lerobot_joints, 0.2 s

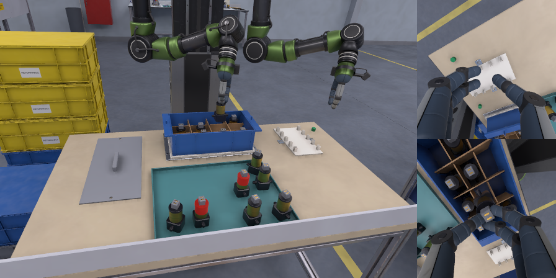R joints -61 -7 119 -36 -105 -109, 282 41 192, -9 1 -100, -93 37 8, 1, tips 0 -11 144, 12 14 147, -12 1 144. L joints 54 -5 115 41 -103 107, 342 460 190, 0 0 -100, 85 -53 0, 17, tips 0 18 146, 12 -17 147, -12 -16 146. Torso joints 844. Base. Camera 1145 -202 561, -83 19 -52, 19 98 5
{"right_j1.pos": -61.4, "right_j2.pos": -7.1, "right_j3.pos": 118.9, "right_j4.pos": -36.4, "right_j5.pos": -104.5, "right_j6.pos": -109.1, "right_grip.pos": 1, "right_thumb_x.pos": 0.0, "right_thumb_y.pos": -10.7, "right_thumb_z.pos": 143.9, "right_index_x.pos": 11.5, "right_index_y.pos": 13.9, "right_index_z.pos": 147.3, "right_middle_x.pos": -11.5, "right_middle_y.pos": 1.5, "right_middle_z.pos": 144.2, "left_j1.pos": 53.9, "left_j2.pos": -4.8, "left_j3.pos": 115.3, "left_j4.pos": 40.9, "left_j5.pos": -102.8, "left_j6.pos": 106.6, "left_grip.pos": 14, "left_thumb_x.pos": 0.0, "left_thumb_y.pos": 17.7, "left_thumb_z.pos": 145.8, "left_index_x.pos": 11.5, "left_index_y.pos": -17.2, "left_index_z.pos": 146.9, "left_middle_x.pos": -11.5, "left_middle_y.pos": -16.3, "left_middle_z.pos": 146.2, "t1.pos": 843.9, "forward.pos": 0.0, "left.pos": 0.0, "turn_left.pos": 0.0}

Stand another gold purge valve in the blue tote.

{"right_j1.pos": -61.4, "right_j2.pos": -7.4, "right_j3.pos": 116.9, "right_j4.pos": -35.9, "right_j5.pos": -103.5, "right_j6.pos": -106.5, "right_grip.pos": 0, "right_thumb_x.pos": 0.0, "right_thumb_y.pos": 2.7, "right_thumb_z.pos": 137.4, "right_index_x.pos": 11.5, "right_index_y.pos": -4.2, "right_index_z.pos": 139.3, "right_middle_x.pos": -11.5, "right_middle_y.pos": -3.7, "right_middle_z.pos": 141.7, "left_j1.pos": 53.9, "left_j2.pos": -4.8, "left_j3.pos": 115.4, "left_j4.pos": 40.9, "left_j5.pos": -102.8, "left_j6.pos": 106.6, "left_grip.pos": 13, "left_thumb_x.pos": 0.0, "left_thumb_y.pos": 17.6, "left_thumb_z.pos": 145.8, "left_index_x.pos": 11.5, "left_index_y.pos": -17.3, "left_index_z.pos": 146.7, "left_middle_x.pos": -11.5, "left_middle_y.pos": -16.4, "left_middle_z.pos": 146.2, "t1.pos": 843.9, "forward.pos": 0.0, "left.pos": -0.2, "turn_left.pos": 0.0}
